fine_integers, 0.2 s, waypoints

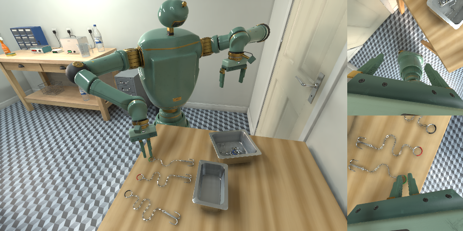R 544 -311 42, 43 -3 -90, -7 -100 0, 15. L 434 189 227, 0 0 -100, 0 -100 0, 110. Camera 1069 -379 585, -77 29 -56, 39 92 -5
54412,-31100,4217,30437,-1081,6920,1547,43360,18902,22700,31413,13,-10,11000

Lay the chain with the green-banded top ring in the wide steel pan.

54374,-30994,2358,30442,-1090,6933,1547,43372,18900,22695,31411,12,-10,11000
